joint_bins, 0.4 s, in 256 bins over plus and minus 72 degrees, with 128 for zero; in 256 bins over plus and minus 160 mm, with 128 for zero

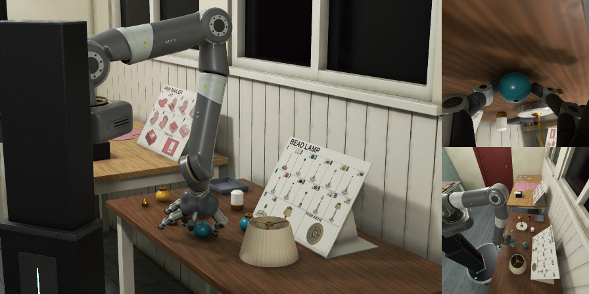R joints 34 73 -9 124 -33 -58 -74, 418 -168 32, 51 19 -84, -16 98 12, 53, tips 0 -40 176, 30 122 159, 0 36 178, -30 123 159. Torso joints 904. Base. Camera -1378 -1000 749, 90 38 -23, 39 -92 0

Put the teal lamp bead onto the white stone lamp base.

128 126 128 130 127 128 128 62 128 132 128 128 121 133 128 125 128 128 120 134 128 128 128 128
